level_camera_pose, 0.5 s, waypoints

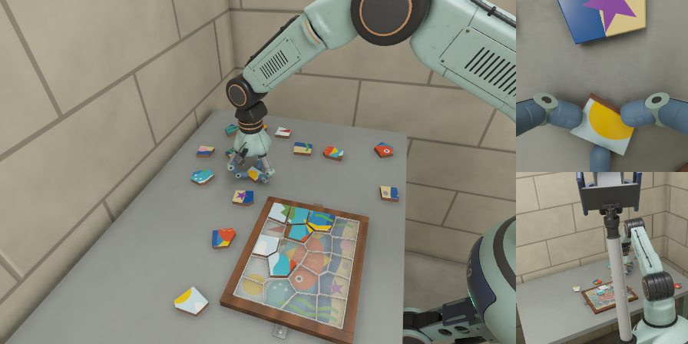R -39 572 676, 1 100 -1, -66 1 75, 36, tips 0 -26 132, 23 12 133, -24 12 133. Base. Camera 580, -3 64 77, 100 5 0
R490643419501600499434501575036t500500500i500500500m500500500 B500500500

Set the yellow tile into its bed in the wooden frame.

R490636417501600499428501569022t500503498i492497496m508497496
